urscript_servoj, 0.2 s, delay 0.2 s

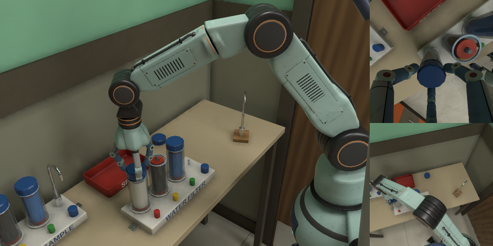R joints -18 24 86 -3 61 -166, 498 164 998, 0 0 -100, -100 -9 0, 55, tips 0 -36 147, 31 17 147, -30 18 147. Torso joints 243. Base. Camera 125 817 1619, 27 -80 -54, -95 -31 -2
servoj([-0.3174, 0.4157, 1.4991, -0.0574, 1.0725, -2.8924])
rq_move(157)
set_thumb([0.000, -0.036, 0.147])
set_index([0.031, 0.017, 0.147])
set_middle([-0.030, 0.018, 0.147])
set_torso([0.243])
set_base([0.000, 0.000, 0.0000])

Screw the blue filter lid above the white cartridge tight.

servoj([-0.3178, 0.4148, 1.5008, -0.0580, 1.0711, -2.2648])
rq_move(190)
set_thumb([0.000, -0.017, 0.141])
set_index([0.008, 0.005, 0.138])
set_middle([-0.009, 0.005, 0.138])
set_base([0.000, 0.000, -0.0001])
